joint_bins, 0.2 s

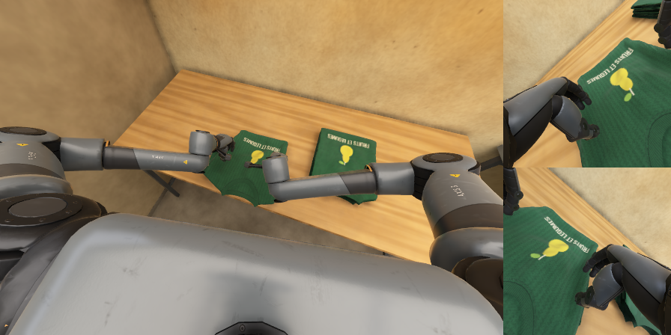R joints 56 40 -99 114 17 -81 119, 447 -27 101, -4 2 -100, 97 -22 -5, 43, tips 17 17 123, 26 76 124, 6 76 124, -15 77 121. L joints 41 68 -85 115 13 -44 81, 497 180 101, -4 1 -100, -98 22 4, 43, tips 17 -17 124, 26 -76 125, 6 -77 125, -15 -77 121. Torso joints 797. Base. Head 9 62. Camera 114 10 733, 46 7 -88, 16 -99 0

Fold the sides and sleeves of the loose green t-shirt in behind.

126 125 121 134 122 121 137 114 128 128 128 128 128 128 128 128 128 128 128 128 115 134 129 136 109 128 137 115 128 128 128 128 128 128 128 128 128 128 128 128 128 128 128 128 128 128
